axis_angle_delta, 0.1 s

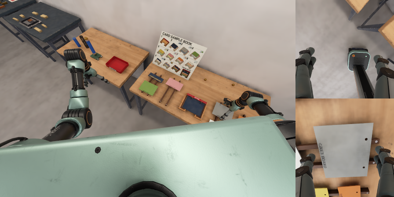R 301 -652 900, 0 0 -100, 76 -65 0, 126, tips 0 -76 145, 12 75 146, -12 75 146. L 565 305 1072, 0 0 -100, 0 -100 0, 126, tips 0 75 145, 12 -74 147, -12 -74 147. Base. Camera 115 -9 1660, 44 -5 -90, -12 -99 0

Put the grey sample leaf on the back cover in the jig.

right position: 0.0 0.0 -1.5; rotation: -0.98 -0.08 0.20 0.3; thumb: 0.0 0.0 0.0; index: 0.0 0.0 0.0; middle: 0.0 -0.1 0.0
left position: 0.0 0.0 0.0; rotation: -0.57 0.82 -0.02 0.1
base: 0.0 0.0 0.0
